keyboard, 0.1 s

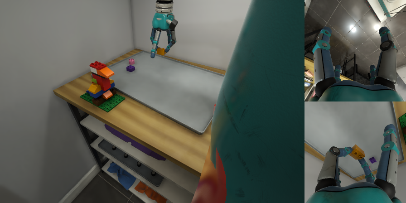R 41 216 586, 0 100 1, -88 -1 47, 25, tips 0 -18 123, 82 0 119, 0 20 123, -77 0 122. L -295 191 -511, 0 100 0, 53 0 85, 126, tips 0 73 123, 73 0 123, 0 -73 123, -73 0 123. Base. Head -58 40. Camera 376, 0 64 77, 100 0 0

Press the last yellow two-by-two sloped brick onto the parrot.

R> a23 r14 s12 q8 x15 index -3 0 2
